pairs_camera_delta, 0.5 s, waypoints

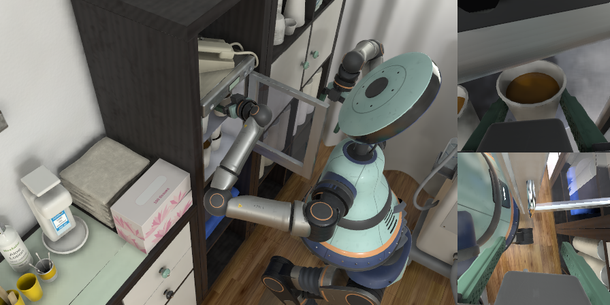R 332 -102 1505, -25 79 56, -69 -55 47, 80. L -30 -178 1500, -56 -29 78, 80 -43 41, 64. Camera 1230, 2 -67 -74

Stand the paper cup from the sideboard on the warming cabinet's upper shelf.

R: position x=+0 y=+0 z=+0 rotation rx=-0.1 ry=+0.0 rz=+0.0 | L: position x=-24 y=-16 z=+26 rotation rx=+0.5 ry=-2.6 rz=-3.0 grip=-2
